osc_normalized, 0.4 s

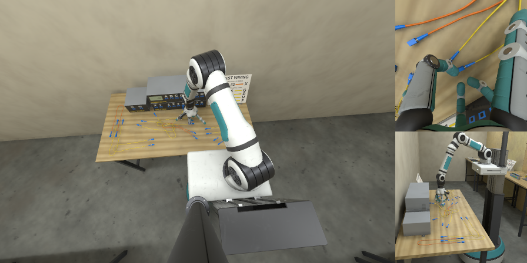R 537 190 34, -3 -3 -100, 97 -24 -2, 25, tips 0 -20 133, 111 -36 131, 12 16 133, -12 16 133, -113 -37 129. Base. Camera 3 184 950, 41 -3 -91, -8 -100 0

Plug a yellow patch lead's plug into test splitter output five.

[0.013, 0.028, 0.030, -0.059, 0.135, 0.712, 0.70, 0.000, 0.000, 0.000, 0.000, 0.000, 0.000, 0.000, 0.000, 0.000, 0.000, 0.000, 0.000, 0.000, 0.000, 0.000, 0.000, 0.000, 0.000]
